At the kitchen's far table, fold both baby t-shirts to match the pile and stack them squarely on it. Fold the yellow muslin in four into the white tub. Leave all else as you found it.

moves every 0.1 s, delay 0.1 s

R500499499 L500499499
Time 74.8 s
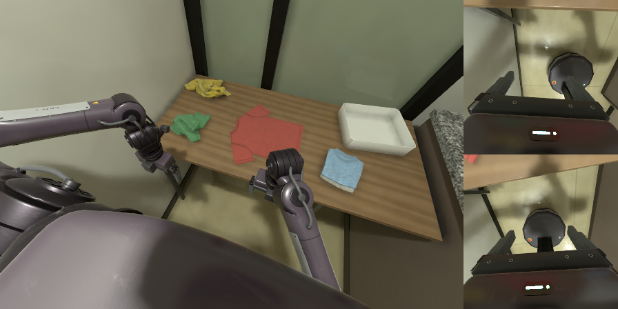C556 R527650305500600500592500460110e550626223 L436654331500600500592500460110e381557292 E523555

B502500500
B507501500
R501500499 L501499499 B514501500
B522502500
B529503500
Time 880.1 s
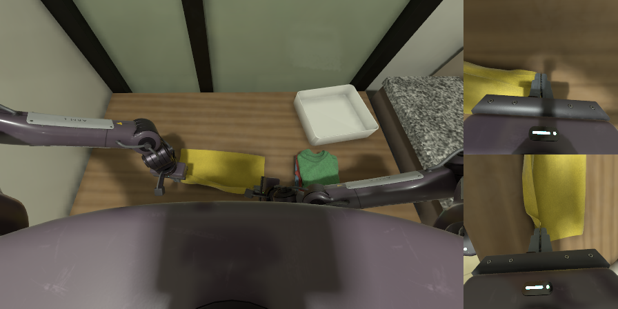C564 R520677297474587542512459591001e610580275 L444677306500600500401500512001e388561289 E500564

R500504506 L500503505
R501504506 L500503506
R501503505 L501503506
R500503505 L501503505
R500503505 L501503504
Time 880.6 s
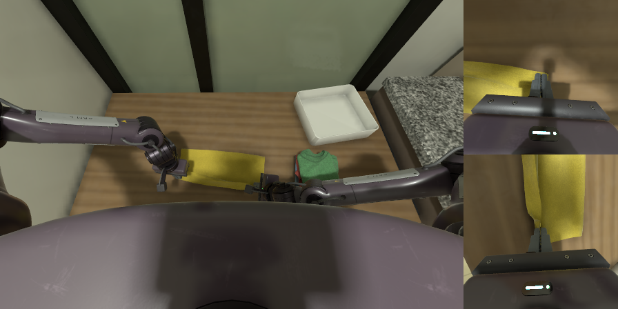C564 R520679301474587542512459591001e609581276 L445679310500600500401500512001e390562291 E500564

R501502504 L501502504
R501501503 L500501504
R501500502
hold
R500500499
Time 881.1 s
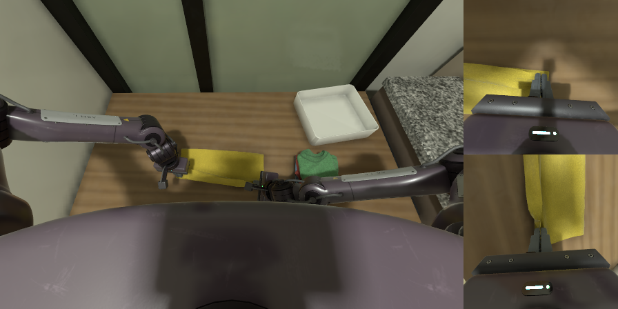C564 R520680303474587542512459591001e609581276 L445680312500600500401500512001e391563292 E500564

hold
hold
R501494500499499501500 L501495500500502500500
R501488500498498501500 L501490500500503500500
R501486501497498501500 L500487500500504501500
R500485502497498502500 L500486500500505501500
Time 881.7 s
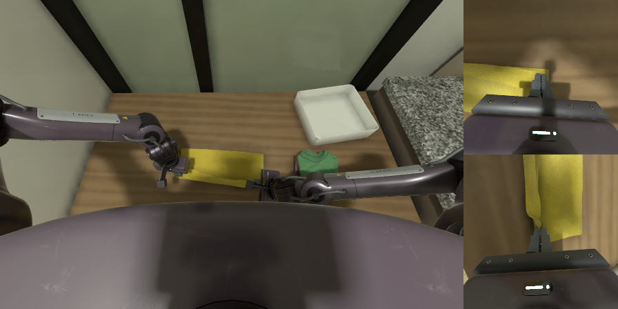C564 R520677303472587540511461592001e610579275 L445678312500600500401500515001e390562292 E500564

R501484502497498502500 L501486502500505500500
R501484503497498502500 L501486502500505500500
R500483505497498502500 L500485503500505500500
R500483506498499502500 L500485504500504500500
R501482508498499503500e504487502 L500484506500504500500e502489502
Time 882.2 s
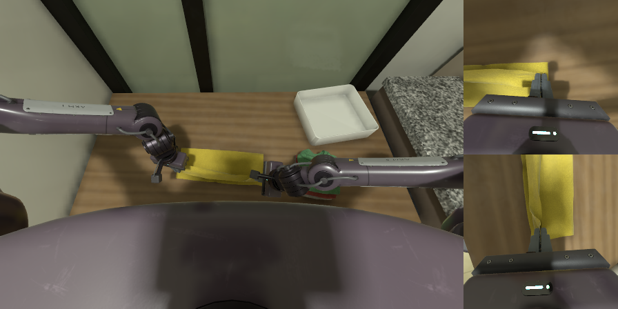C564 R521668306468588534509467594001e614574274 L445670314500600500403500525001e389557292 E500564

R501481509498499503500 L501484507500505500500
R501481511497499503500 L501484510500505500500
R500481513497499503500 L501484512500505500500
R501483514497499503500 L501485513500505500500
R501485515497499503500 L501487514500505500500
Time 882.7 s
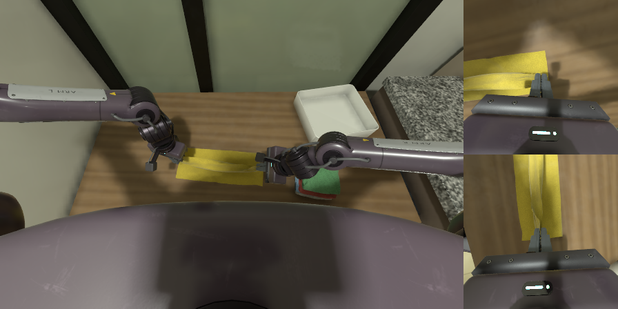C564 R521657313461588528509473596001e616566274 L446660320500600500406500534001e390551293 E500564

R501486517498499503500 L500489515500505500500
R501487517499499504500 L501490515500505500500
R501487518499499504500 L501490516500504500500
R501488520499499504500 L501490517501504500500
R501490521499499504500 L501492518501505500500
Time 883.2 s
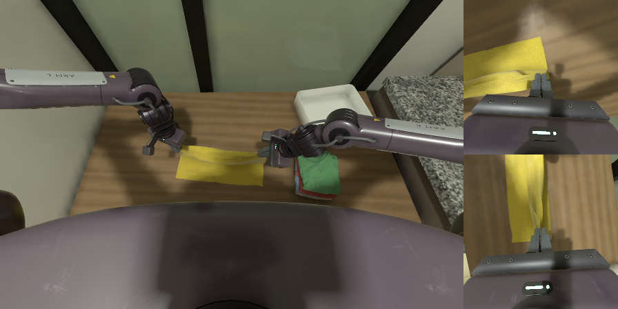C564 R522650323455586525509476597001e616563275 L446655329500600500409500542001e392548295 E500564

R500491522499499504500 L501493519500505500500
R501493521498499504500 L501495519500504500500
R501495521499499504500 L501497517500504500500
R501498520500499503500e494499509 L501499516500504500500
R501500519501500502500e494499509 L501500516500504500500
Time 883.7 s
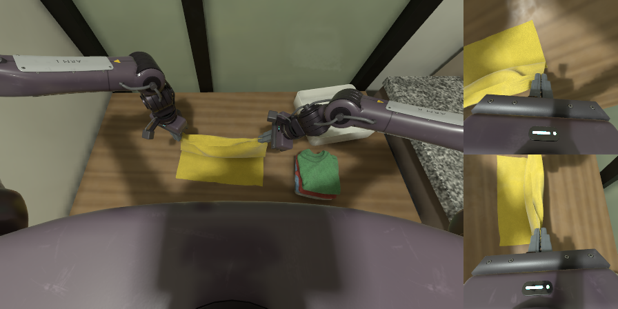C564 R522647334449583522509479597001e615562277 L447653339500600500413500549001e396547297 E500564

R501501518502500502500e494501508 L500502515501503500500
R501502517502500502500 L501503514501503500500
R501502517502500502500 L501503513500503500500
R501503516502499502500 L501503513500503500500
R501504515502499501500 L500504512500503500500
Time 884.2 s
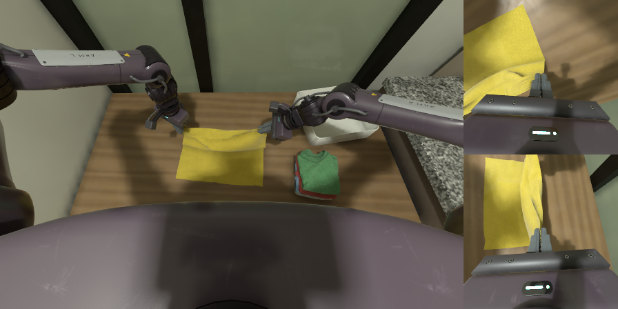C564 R523649346445580524509476597001e612564281 L447655348500600500416500555001e402548302 E500564

R500505514502500501500 L500505511501503500500
R500505513 L500505510501502500500
R500504510501500501500 L501505508500502500500
R501502505 L500503505
L500500501
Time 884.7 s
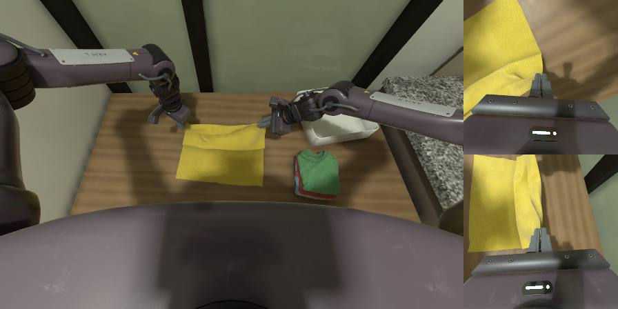C564 R523651352444578526509474596001e610565283 L448658353500600500419500558001e406550304 E500564

R500499499
hold
hold
hold
hold
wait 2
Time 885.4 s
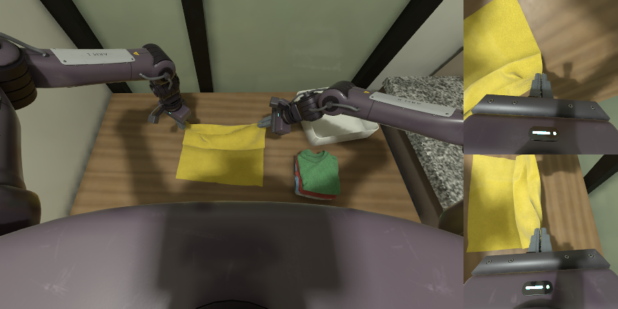C564 R523651352444578526509474596001e609565283 L448658354500600500419500558001e407550304 E500564

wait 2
R500496499500500501500 L499496499
R500492499 L498492499
R499489499499499502500 L498490499500501500500
R499488498 L499489499
R500488498499500502500 L499488499
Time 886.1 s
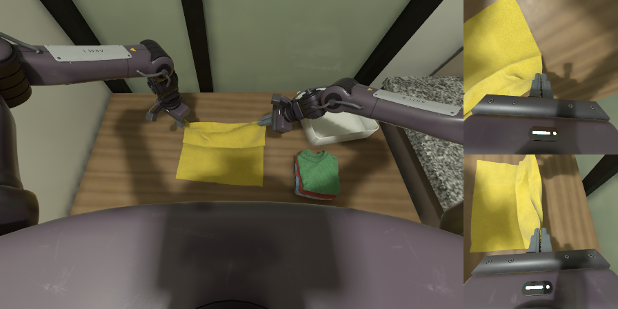C564 R523648352442577525509475597001e610565282 L447655354500600500419500559001e406548303 E500564

R500487498499500502500 L498487499500501500500
R500487499498499502500 L498487499e501491500
R500487499e500493502 L498487499500501500500
R500487499499499502500 L498487500
R500487499 L497488499
